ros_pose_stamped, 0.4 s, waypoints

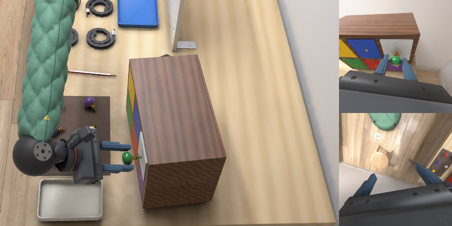R 541 47 400, 0 0 -100, 0 100 0, 110. L 982 457 168, 32 85 -41, 85 -45 -26, 36. Camera 1497 42 1222, -42 43 -80, 61 79 10
right_pose: {position: {x: 0.5411, y: 0.0473, z: 0.3997}, orientation: {x: 0.000, y: -1.000, z: 0.001, w: 0.001}}
right_gripper: {position: 0.1100}
left_pose: {position: {x: 0.9824, y: 0.4571, z: 0.1677}, orientation: {x: -0.752, y: -0.371, z: -0.399, w: 0.372}}
left_gripper: {position: 0.0364}

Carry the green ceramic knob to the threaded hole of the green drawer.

right_pose: {position: {x: 0.5413, y: 0.0473, z: 0.3997}, orientation: {x: 0.000, y: -1.000, z: 0.001, w: 0.000}}
left_pose: {position: {x: 0.9838, y: 0.4558, z: 0.1661}, orientation: {x: -0.766, y: -0.167, z: -0.197, w: 0.588}}
